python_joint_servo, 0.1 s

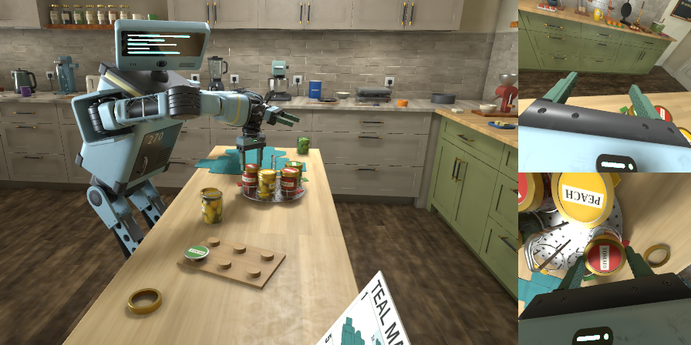R joints 130 6 -107 85 105 -76 103, 499 22 114, 1 0 -100, -47 -88 0, 71. L joints 109 65 -84 130 15 -67 -99, 590 278 251, 96 2 -27, 2 -100 0, 94. Torso joints 406. Base. Camera 1028 -1243 553, -35 88 -32, 93 37 1
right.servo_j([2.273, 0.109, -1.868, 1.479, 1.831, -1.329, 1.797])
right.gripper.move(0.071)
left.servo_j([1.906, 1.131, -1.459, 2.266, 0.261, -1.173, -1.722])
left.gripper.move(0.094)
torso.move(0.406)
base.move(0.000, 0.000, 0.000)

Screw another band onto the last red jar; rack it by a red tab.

right.servo_j([2.272, 0.109, -1.867, 1.479, 1.830, -1.330, 1.788])
right.gripper.move(0.086)
